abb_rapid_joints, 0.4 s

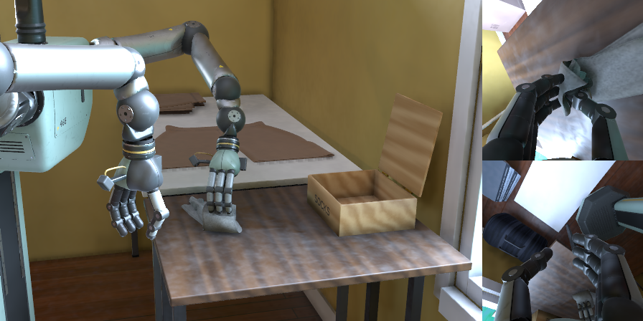R joints 136 61 -125 135 -80 21 5, 377 -289 174, -3 1 -100, -91 42 3, 31, tips 0 -25 145, 23 24 147, 0 24 146, -23 24 146. L joints 105 48 -121 116 -39 14 64, 467 100 63, -3 -52 -85, 8 85 -52, 7, tips 0 13 143, 23 -5 146, 0 -11 147, -23 -5 145. Torso joints 636. Base. Camera 723 -1385 677, -13 94 -31, 99 14 0
T_ROB_R: MoveAbsJ [136.2,60.6,-124.9,135.2,-79.6,21.1,4.6], vmax, fine, tool0;
T_ROB_R: g_MoveTo 31.3;
T_ROB_R: Set_thumb [0.0,-25.4,144.8];
T_ROB_R: Set_index [23.0,23.9,146.5];
T_ROB_R: Set_middle [0.0,23.7,146.4];
T_ROB_R: Set_ring [-23.0,23.5,146.4];
T_ROB_L: MoveAbsJ [104.6,48.2,-121.3,115.9,-39.3,14.3,63.8], vmax, fine, tool0;
T_ROB_L: g_MoveTo 6.8;
T_ROB_L: Set_thumb [0.0,13.5,143.3];
T_ROB_L: Set_index [23.0,-5.1,145.5];
T_ROB_L: Set_middle [0.0,-11.0,146.5];
T_ROB_L: Set_ring [-23.0,-5.3,145.1];
Set_torso [636.2];
Set_base [0.0,0.0,0.0];

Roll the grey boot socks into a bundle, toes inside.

T_ROB_R: MoveAbsJ [136.1,60.6,-124.9,135.2,-79.6,21.1,4.6], vmax, fine, tool0;
T_ROB_R: g_MoveTo 31.5;
T_ROB_R: Set_thumb [0.0,-25.5,144.7];
T_ROB_R: Set_index [23.0,24.4,146.5];
T_ROB_R: Set_middle [0.0,23.8,146.4];
T_ROB_R: Set_ring [-23.0,23.6,146.3];
T_ROB_L: MoveAbsJ [97.4,61.7,-121.2,117.8,-27.9,14.2,61.8], vmax, fine, tool0;
T_ROB_L: g_MoveTo 0.0;
T_ROB_L: Set_thumb [0.0,7.3,140.6];
T_ROB_L: Set_index [23.0,-2.8,143.7];
T_ROB_L: Set_middle [0.0,-5.4,144.4];
T_ROB_L: Set_ring [-23.0,-2.9,144.1];
Set_base [0.0,-0.1,0.0];
